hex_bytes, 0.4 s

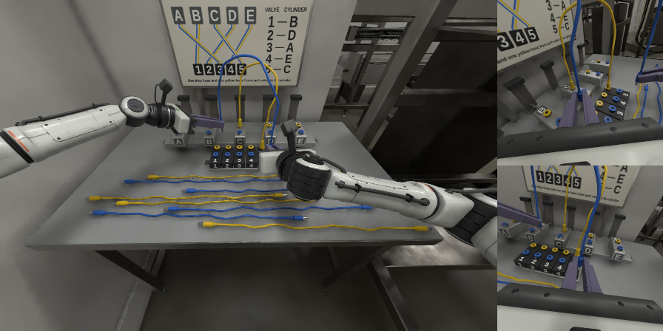R 73 322 428, -11 42 90, 99 0 12, 12. L -107 297 544, 72 42 55, 61 -1 -79, 12. Base. Head 0 43. Camera 440, 0 68 73, 100 0 0

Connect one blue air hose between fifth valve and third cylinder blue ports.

8527629F6772803848F19910888AB7800800800F14800800800800800
